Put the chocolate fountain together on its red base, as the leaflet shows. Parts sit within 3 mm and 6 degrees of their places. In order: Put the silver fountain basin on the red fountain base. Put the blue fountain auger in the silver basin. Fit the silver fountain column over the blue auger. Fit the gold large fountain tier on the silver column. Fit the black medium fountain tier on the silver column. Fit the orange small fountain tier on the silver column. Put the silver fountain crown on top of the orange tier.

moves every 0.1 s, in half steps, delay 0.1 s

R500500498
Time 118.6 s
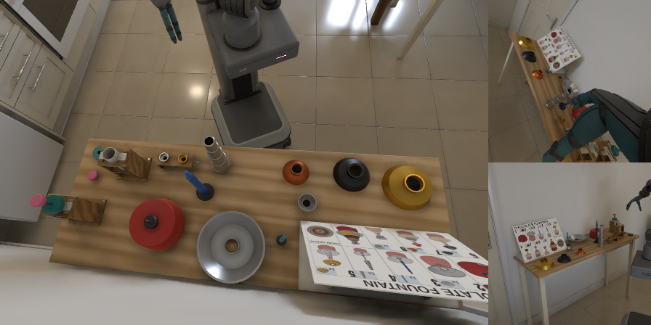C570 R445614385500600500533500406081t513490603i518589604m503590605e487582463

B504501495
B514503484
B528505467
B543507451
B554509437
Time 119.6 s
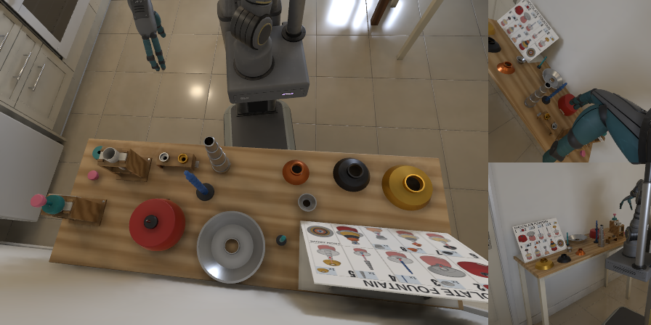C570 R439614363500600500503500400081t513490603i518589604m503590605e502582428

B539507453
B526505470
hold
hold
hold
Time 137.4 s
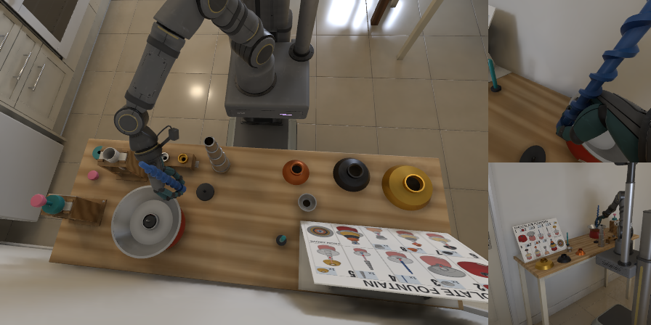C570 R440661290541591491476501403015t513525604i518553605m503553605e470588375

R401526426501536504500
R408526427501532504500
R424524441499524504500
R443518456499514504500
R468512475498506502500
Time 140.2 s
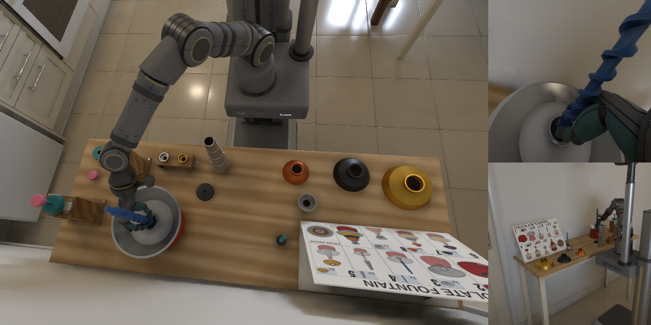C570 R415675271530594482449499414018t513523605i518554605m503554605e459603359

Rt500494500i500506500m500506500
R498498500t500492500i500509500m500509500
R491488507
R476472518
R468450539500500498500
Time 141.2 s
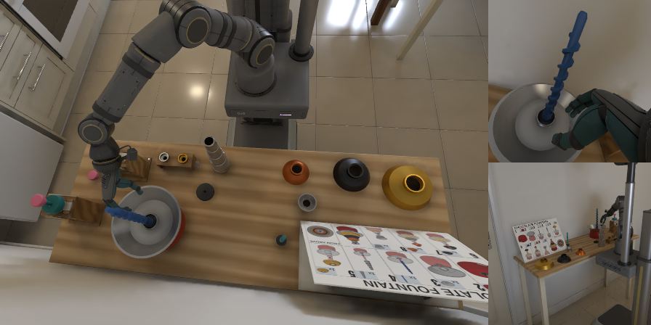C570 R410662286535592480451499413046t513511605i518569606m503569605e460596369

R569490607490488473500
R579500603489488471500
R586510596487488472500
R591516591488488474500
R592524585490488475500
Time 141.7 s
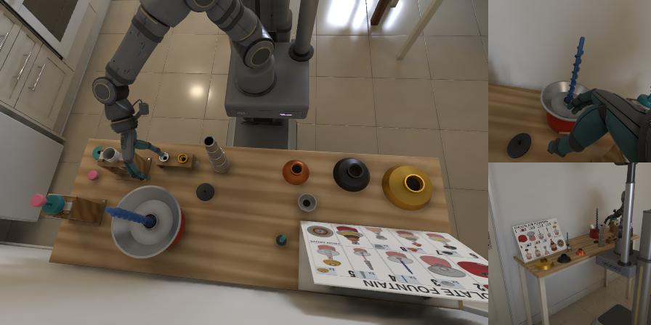C570 R425659310553581476458500409061t513502605i518576605m503576605e467587383

R593528579493490479500
R583528564495492483500
R568524546496494488500
R542516526
hold
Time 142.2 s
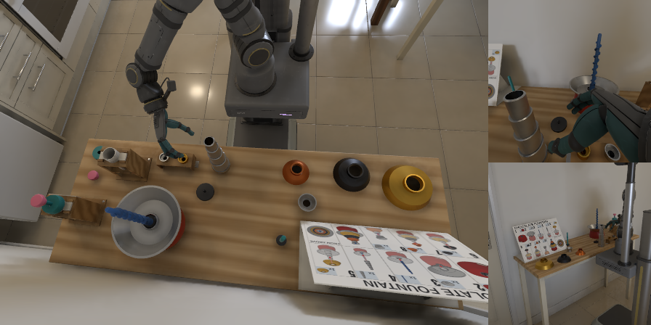C570 R444664326565571475464500407061t513502605i518576605m503576605e475583388

hold
hold
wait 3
R502500498
hold
hold
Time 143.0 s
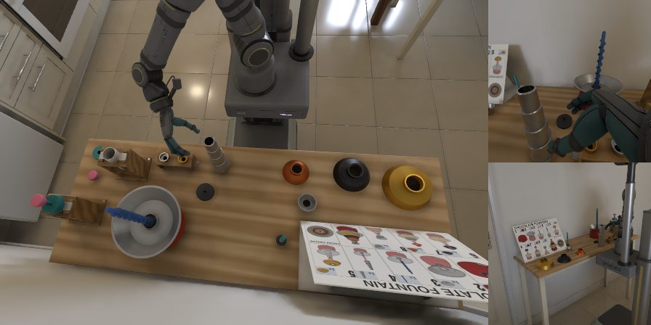C570 R446665327566571475465500406061t513502605i518576605m503576605e476583389

R500500498
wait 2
R517514493
R536530486
R557546477
R567552473
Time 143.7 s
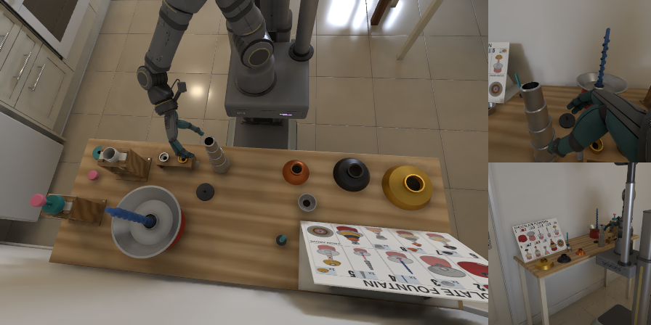C570 R450668326566571475465500406061t513502605i518576605m503576605e476583388

R563548476
R551540480t500503500i500498500m500497500
R530524487t500505500i500496500m500495500
R517514491i500496500
R506504497t500505500i500496500m500495500
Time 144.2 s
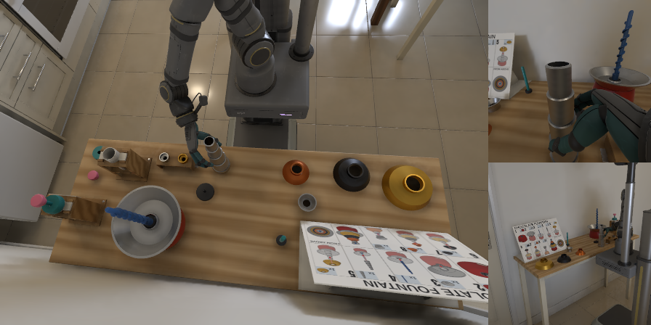C570 R461677321566571475465500406055t513505605i518573605m503573605e475583386

Rt500504500i500496500m500495500
Rt500504500i500496500m500495500
Rt500504500i500495500m500495500
Rt500504500i500495500m500495500
Rt500499500i500495500m500499500
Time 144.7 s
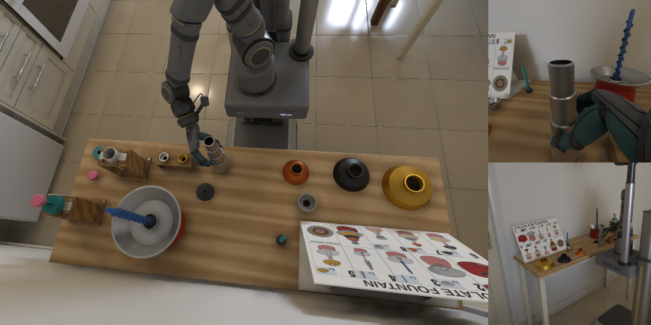C570 R462677321566571475465500406044t513510605i518567605m503566605e475583386

Rt500503500i500498500m500499500
R498496498t500511499i500494499m500497499
R493478493t501520497i500490498m500494498
R486454486500502500500t501522496i500488498m500493498
R476424473500508500500t502522495i500487497m501491498
R464402463500514500500i500486497
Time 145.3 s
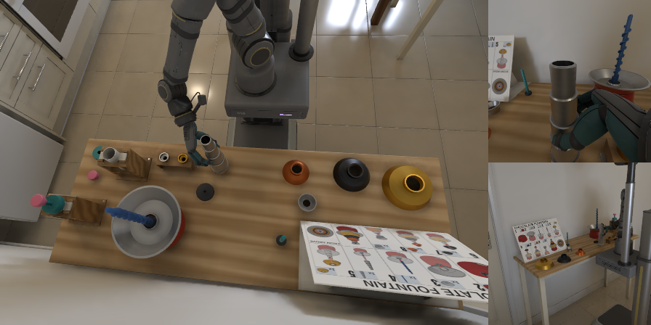C570 R461674320566571475465500406040t512512605i518565605m503565605e477582387

R459388456500518500500
R456384454500522500500t503521496
R456384454500524500500
R457382456500526500500
R459382456500528500500
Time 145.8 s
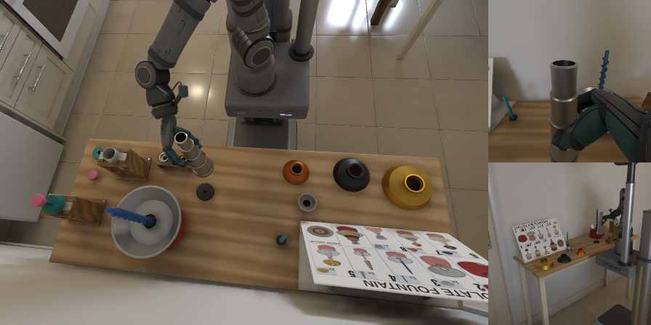C570 R451648310561571466451500413040t513512604i518564605m504565605e488580391

R459382458500528500500
R461382458498528498500
R461380458498528498500
R461380458498530500500
R459382456500530500500
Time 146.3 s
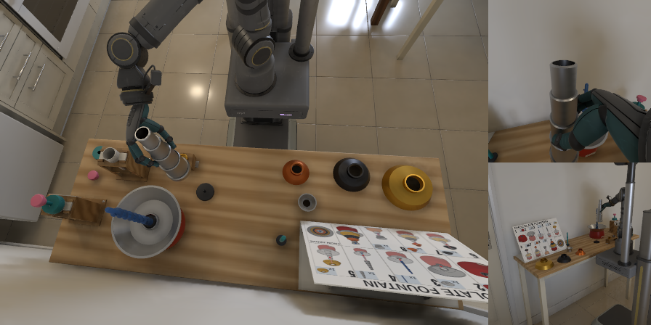C570 R442622301553571453434500425040t513512604i518564605m504565605e493580393

R454386453500530500500
R449394445500528498500
R437414435500526500500
R427438422498524500500
R420468413498522500500
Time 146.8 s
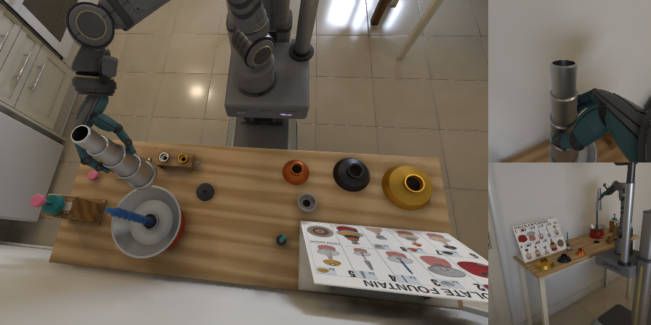C570 R431599289542571444420501441040t513512604i518564605m504565605e486580389

R420492413498520500500
R432508426498516500500t503522496i499487498
R447512444
R471508468
hold
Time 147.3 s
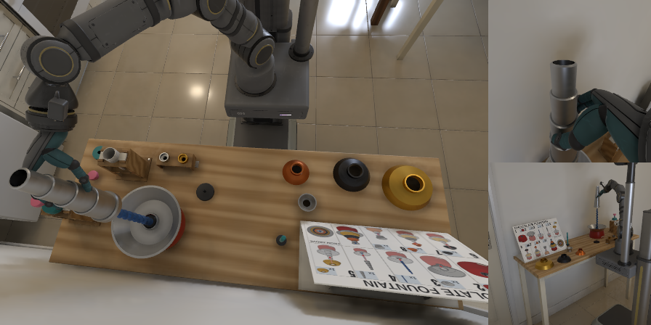C570 R416598273535571439413500450040t514512604i518565605m504565605e470588375

hold
R500498500
hold
hold
R500522502502502502500
R499546504e502492516
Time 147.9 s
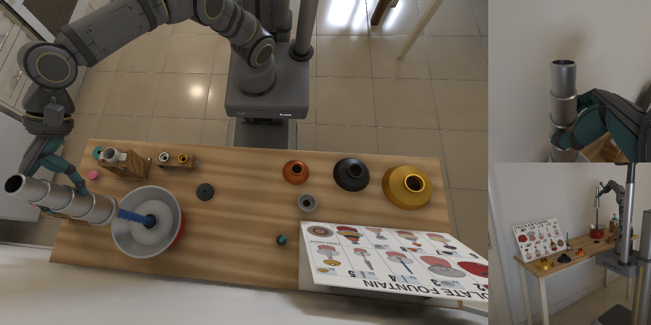C570 R415598271535571438413500451040t514512605i518565605m504565605e469589373

R499576504505500503500
R499592504
R500606502
R500612502
R500618500
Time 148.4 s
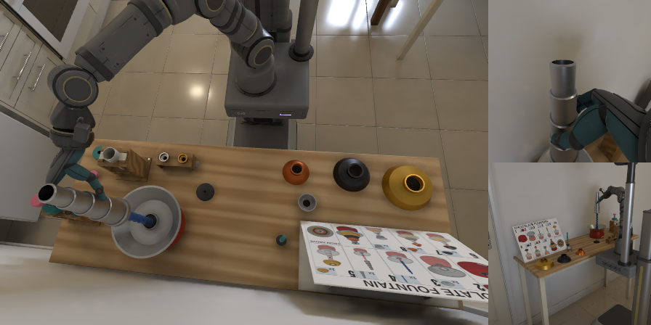C570 R415614272534572440413499451040t514512605i518565605m504565605e469587376

R500618500
R500618500
R500612502
R500596500
R500576500
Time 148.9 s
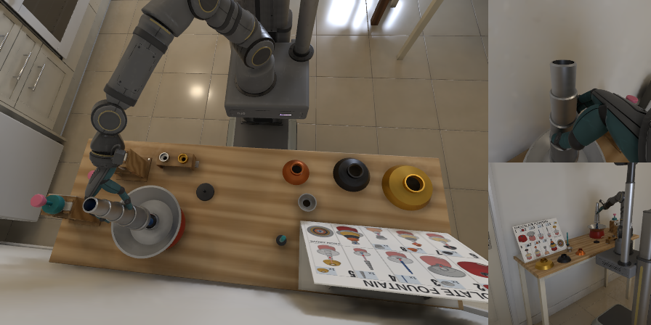C570 R414640272533572440413499451040t514512605i518565605m504565605e465589377

R500556500
R500546500
R502540500
R500534500
R502522500
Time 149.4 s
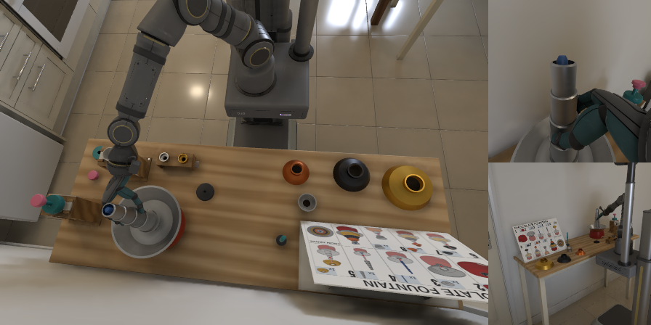C570 R414654272533573440413499451040t514512605i518565605m504565605e459593377

hold
R500502500
R500500500t500522495
hold
hold
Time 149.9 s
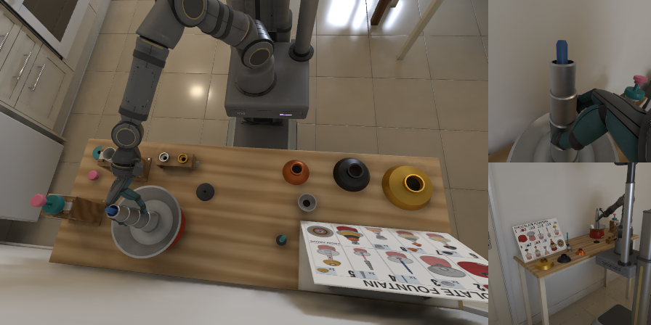C570 R415657272533573440413499451040t514512605i518565605m504564605e457594377

hold
Rt501516497i499490498m500494499
R500498500t500506500i500496500m500498500
Rt500499500i500501500m500501500
Rt500499500i500501500m500501500
Rt500499500i500502500m500502500
Rt500498500i500502500m500502500
Rt500495500i500506500m500505500
Rt500493500i500508500m500508500
R494498513t499495500
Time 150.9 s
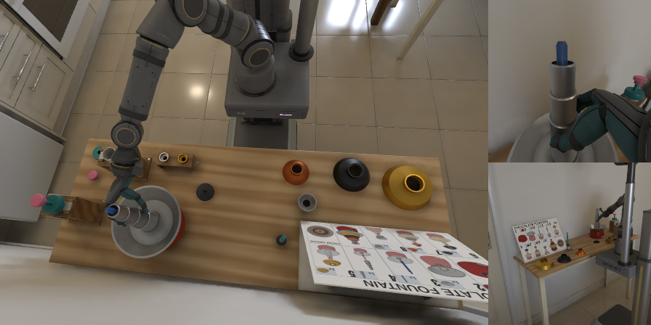C570 R415657272533573440413499451048t513508605i518569606m504568605e458594377

R485494537
R490490568500498500500
R507486594500492500500t500499500i500501500m500502500
R542486599502484502500t500496500i500504500m500504500
R576490587502474502500m500504500
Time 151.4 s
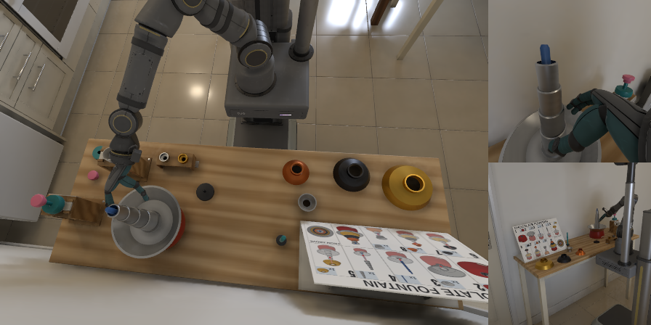C570 R413655282534573440414499450059t513503605i518575606m504575605e457591385

R608498566504468501500e534478576
R623502550504462501500e534484563
R631506536505460503500
R634506526505456503500
R636508517505454503500
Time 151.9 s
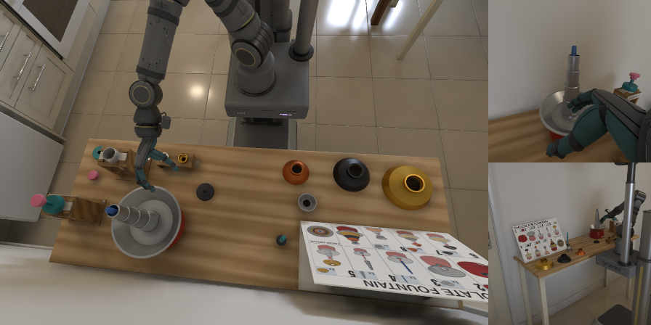C570 R435655298545575451427499432067t513499605i518579606m504579605e465587402

R635508511505452503500
R635510507503452506500
R632510504503452506500
R630510502501452506500
R628510500501452504500
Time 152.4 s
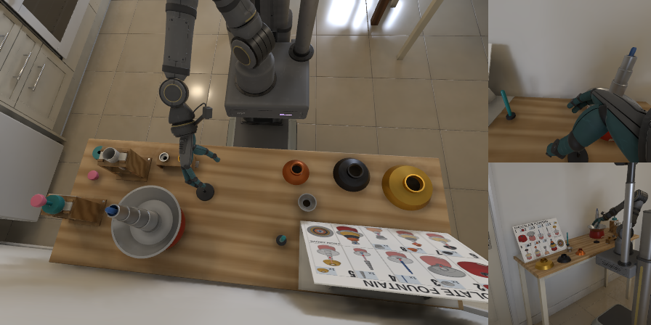C570 R465657301555578471455498411067t513499605i518579606m504579605e468586406

R627512498501452504500
R627512496501452504500e494498462
R629512494501452506500e497496452
R628512492499454506500e499496443
R630514492499454506500
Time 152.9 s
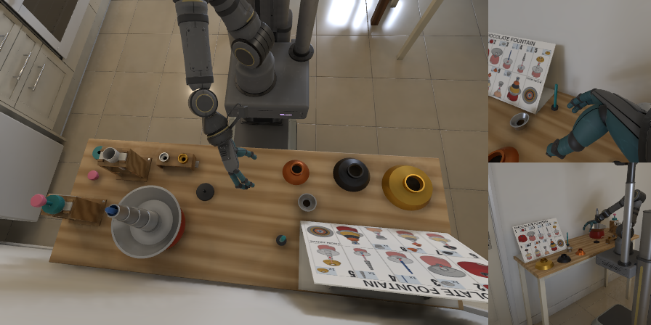C570 R491659302559580490486498401067t513499605i518579606m504579605e466586400

R632514491499454504500
R634516491497454505500
R636516491497454505500
R638516491497456505500
R638516491497458505500
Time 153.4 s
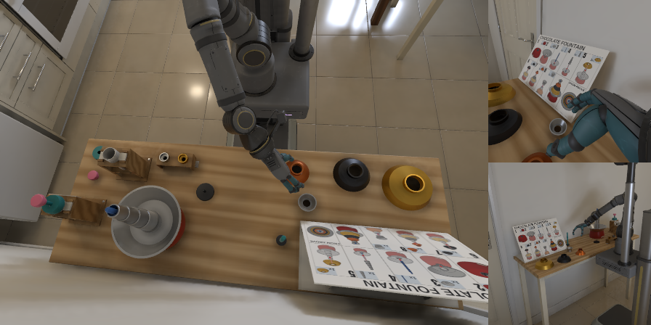C570 R520663301555583509521497402067t513499605i518579606m504579605e466587384

R640516490497462505500
R638518491495466505500
R640520492496472503500
R639520492496478503500
R639522492498486500500
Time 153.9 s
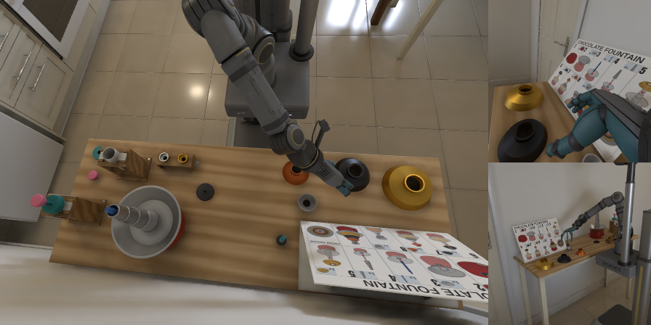C570 R553667299546586523551496414067t513499605i518579606m504579605e475591364

R637522493
R637524493
R637524493
R635528493
R631530496
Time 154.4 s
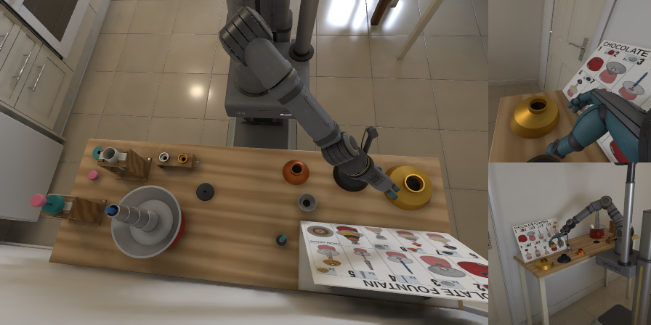C570 R583673297544586526557496418067t513499605i518579606m504579605e494597351

R611532499
R587530503
R553522504
hold
hold
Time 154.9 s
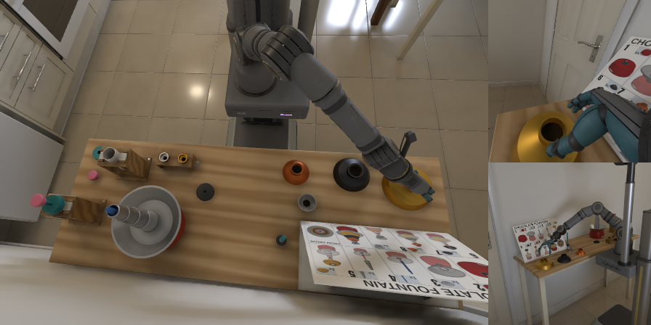C570 R606680297544586526557496418067t513499605i518579606m504579605e513605347

R498498500
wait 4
R496496501
hold
hold
hold
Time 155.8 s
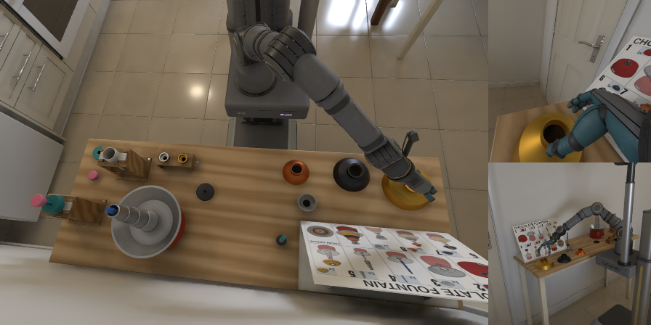C570 R607680297544586525556495418067t513499605i518579606m504579605e514605347

R504520501
R509540503
R511554506
R511550506t500502500i499499500m500497500
R507534507t500508500i499493500m500492500
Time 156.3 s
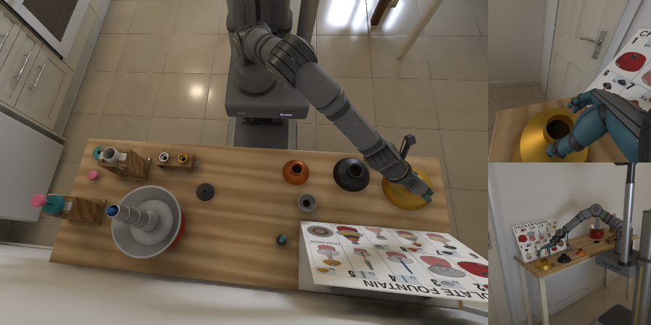C570 R608685298544586526556496418067t513499605i518579606m504579605e515609345

R505520503t500511500i500489500m500490500
Rt500504500i500498500m500499500
Rt500511500i500495500m500497500
Rt501518498i500491499m500494499
Rt501519498i500489499
Rt501519498i500489499m499490499
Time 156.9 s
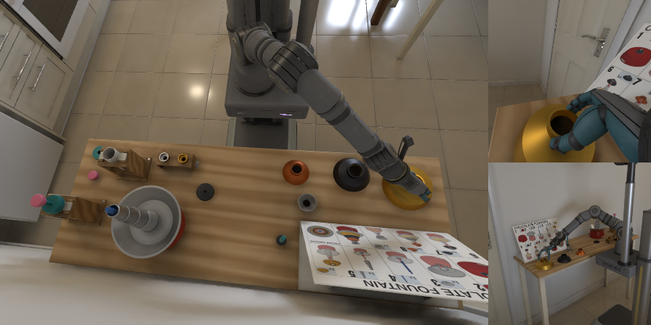C570 R609690298545586525556495418052t513508605i518571606m504573605e516611344

R494498499i499488499
R486480498
R469458497502502502500t501519497
R442432493500510500500
R413420489500516500500
R395414486500522500500
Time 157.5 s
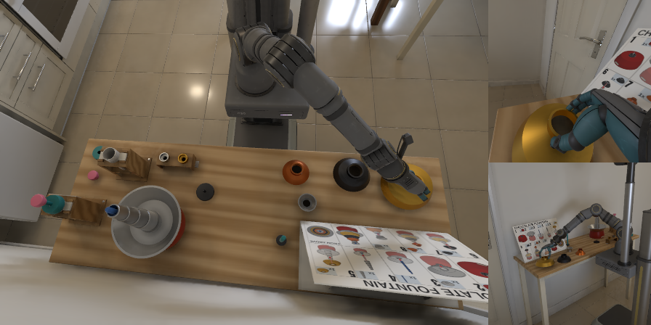C570 R605684298545586525555495417050t513508605i517571605m503571605e512607346

R386416485502524500500
R382420486502526500500
R380424486500526500500
R378426487500528500500
R378428487500530502500
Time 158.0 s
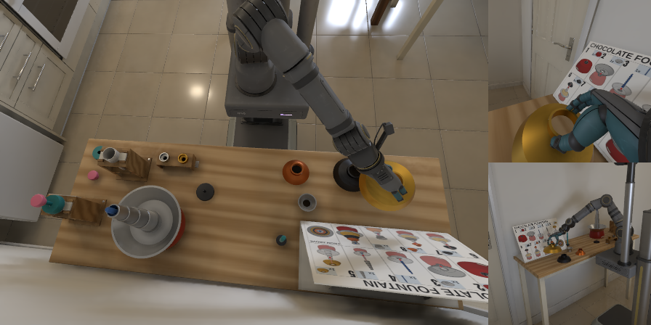C570 R581667295549586516539495408050t513508604i517571605m503571605e498591359

R376430485502532502500
R376432485502532500500
R376432485500534500500
R376434485500534500500
R376434485500536500500
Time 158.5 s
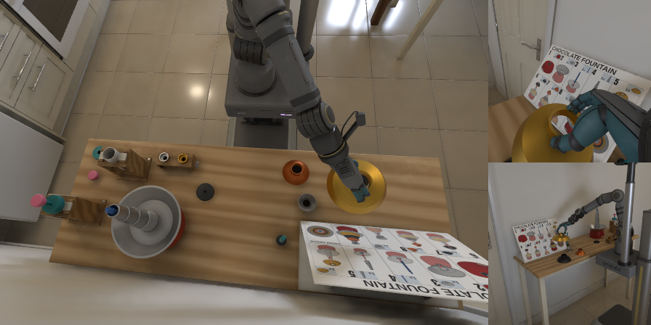C570 R555652291551586504516495401050t513508604i517571605m503571605e493582379

R374436485500536500500
R374436483500536500500
R374438485500536500500
R374438485500536500500t500519498i500487499
R374440485500538500500
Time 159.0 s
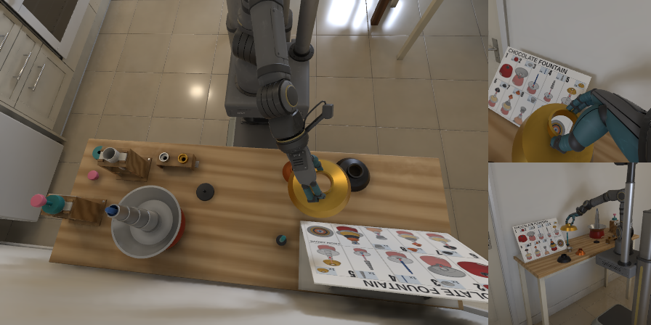C570 R530639288550586491492495400050t513508604i517571605m503571605e498580393

R374442483500538500500
R374446483502538500500
R372446484500536502500
R372448484500536502500
R372450484500536500500
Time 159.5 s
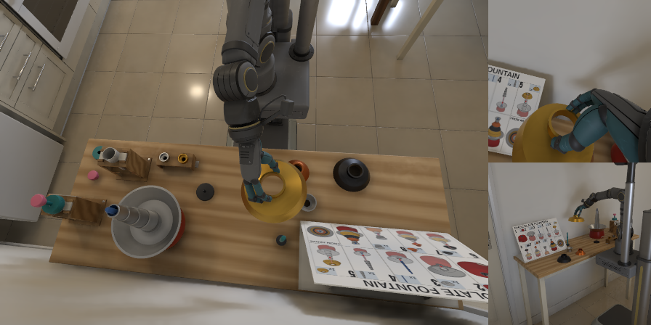C570 R503627284546586478464496407050t512508605i517571605m503571605e500580396

R372452484500536500500
R370454482500536500500
R370456482500534500500
R370460482500532500500
R370462484500532500500
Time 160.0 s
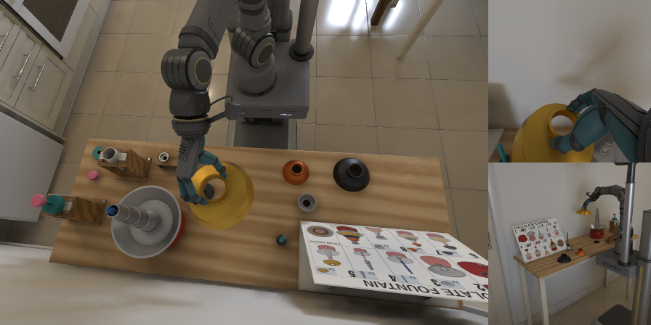C570 R471615279538586465438496422050t512508605i517571605m503571605e495580391

R368466482500530502500
R366472483500530502500
R365480481498528502500
R365488481498526500500
R368500482498524500500
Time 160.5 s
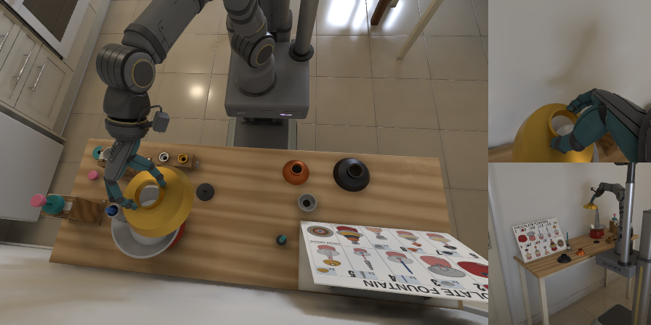C570 R442608275528586458422496438050t512508605i517571605m503571605e483582382

R374512483500522500500
R399524486500516500500
R429528489500510500500
R463522494
hold
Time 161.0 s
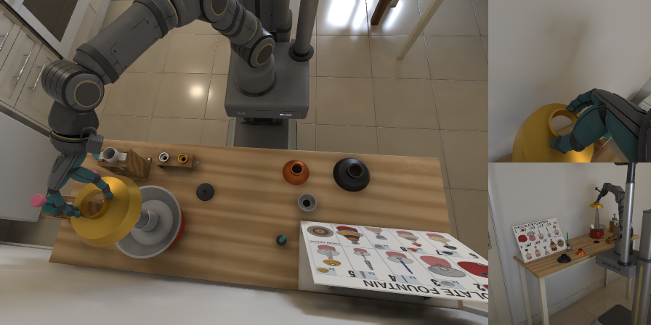C570 R418610272523586455414496449050t512508605i517571605m503571605e470588372

R496500501498502502500
hold
hold
hold
hold
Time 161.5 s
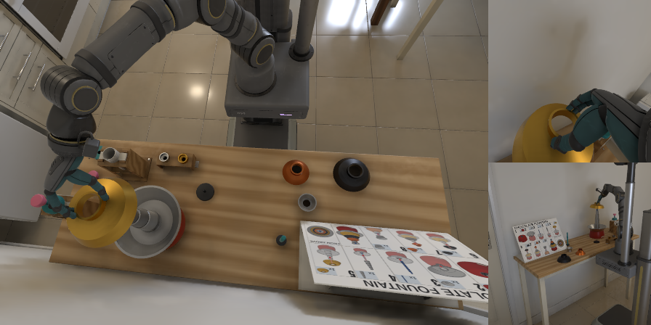C570 R415612272521586454413495451050t512508605i517571605m503571605e470589372

hold
R502500500
R504500499
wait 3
R500522502502500502500
R501548504505500503500
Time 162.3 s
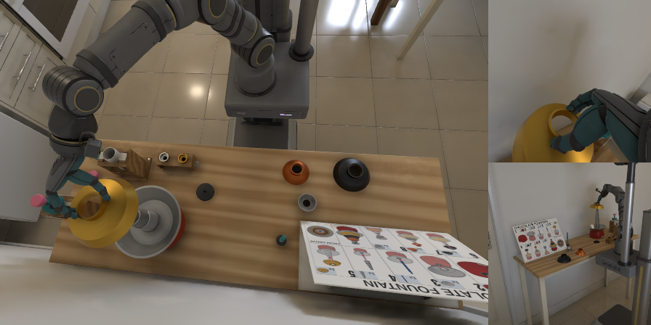C570 R415612272521586454413495451050t512508605i517571605m503571605e470589372

R501578504507500503500t502519497m500494499
R500594502
R500606500
R500612500
R500608502
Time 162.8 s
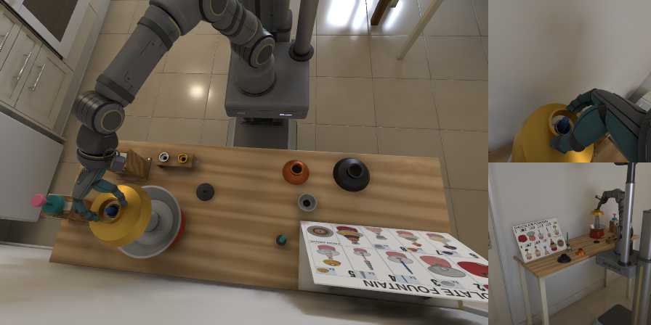C570 R415631272520588456413495451050t512508604i517571605m503571605e471588373

R500596502
R500574500
R500556500
R500544500
R500540500
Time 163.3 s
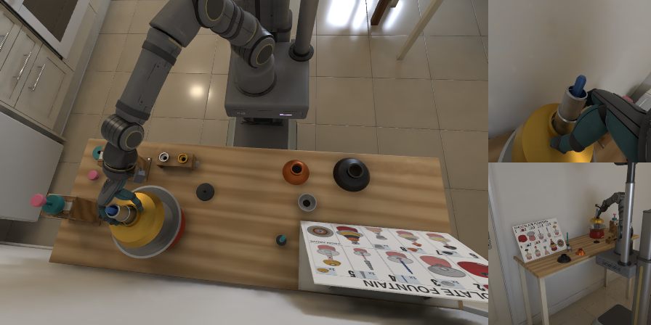C570 R415648272520588456413495451050t512508604i517571605m503571605e469589371

R500538500
R500538500
R500540500
R500538500
R500524500
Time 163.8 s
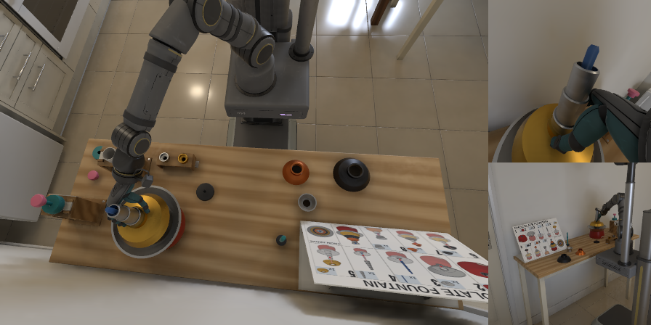C570 R415658272520588456413495451050t513508604i517571605m503571605e467591370

hold
R500502500
hold
hold
Rt500510500i500494500m500497500
R500498498t500499500i499500500m500500501
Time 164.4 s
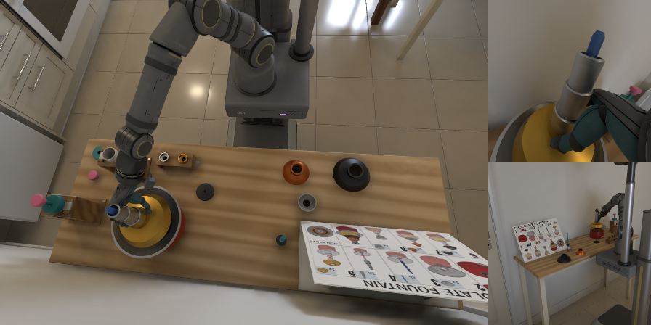C570 R415660272519588456413495451050t513508604i517571606m503571605e466592369

Ri500501500m500501500
Rt500499500i500502500m500502500
Rt500499500i500502500m500502500
Rt500498500i500503500m500503500
Rt500494500i500505500m500505500
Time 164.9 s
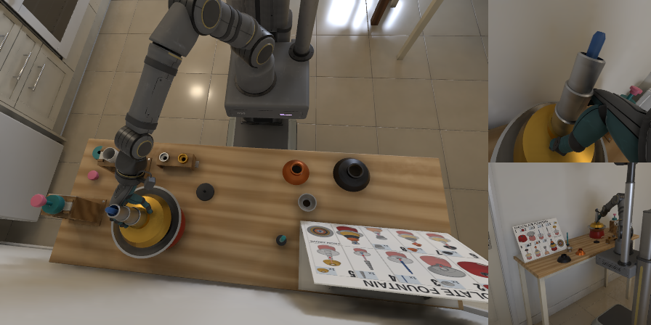C570 R415660272520588456413495451055t512505604i517574606m503573605e466592369

Rt500495500i501503500
R494492513
R487482532t500499500
R483464561500498500500e497478559
R489448583500496500500
